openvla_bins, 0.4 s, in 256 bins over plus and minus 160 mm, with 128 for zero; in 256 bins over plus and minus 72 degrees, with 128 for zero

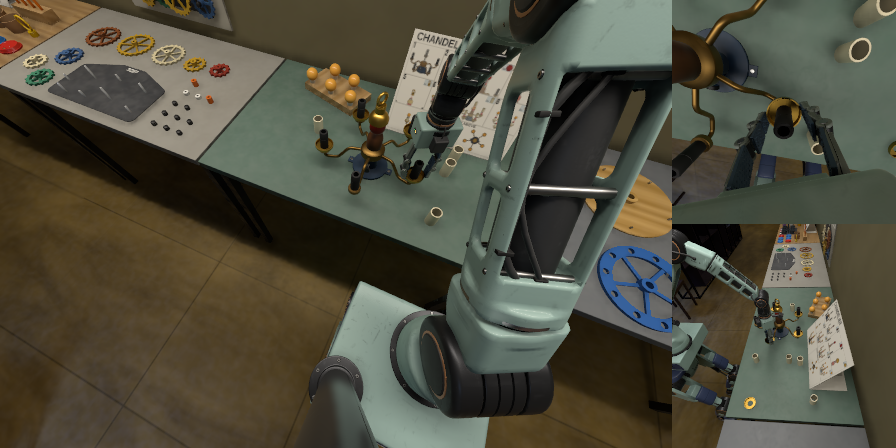R 233 -154 718, -1 44 90, 100 -6 4, 57. Base. Camera 683, 0 -44 -90

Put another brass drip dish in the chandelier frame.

128 128 129 128 128 128 144 128 128 128
